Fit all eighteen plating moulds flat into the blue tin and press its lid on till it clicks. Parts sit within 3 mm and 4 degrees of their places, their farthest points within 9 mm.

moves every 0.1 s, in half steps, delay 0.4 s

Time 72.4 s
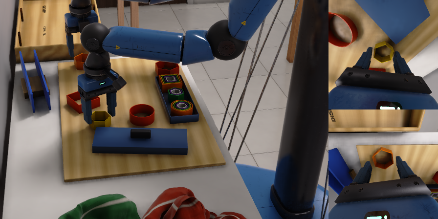C532 R439692637500600500593500537070e518635644 L460698552500600500417500444061e540636545

hold
hold
hold
L500496500
L500482500
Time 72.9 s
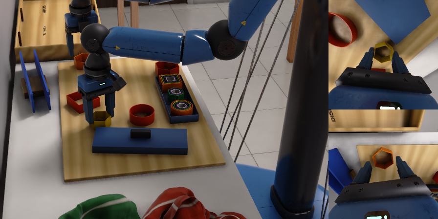C532 R439692637500600500593500537070e518635644 L460698552500600500417500444051e540636545

L502466501
L504454501500502500500
L507450504500504500500
L516462509501506498500
L528478517499508497500
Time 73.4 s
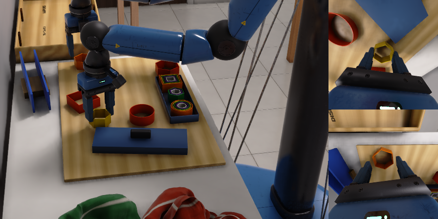C532 R439692637500600500593500537070e518635644 L460695552500600500417500444051e540636545

L547490529500512500500
L567496542500516500500
L581498550500516500500
L589498557500516500500
